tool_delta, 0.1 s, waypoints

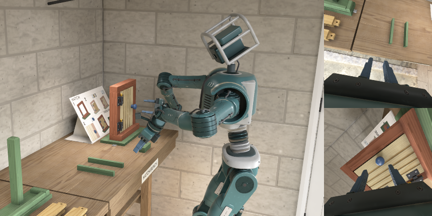R -86 610 2354, -95 2 31, -11 91 -39, 58. L -83 604 1590, -51 84 20, 35 -1 94, 30. Base. Camera 804, 1 25 97, 100 -4 0

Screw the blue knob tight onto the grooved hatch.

R497491466500500499500 L500500500 B500500500
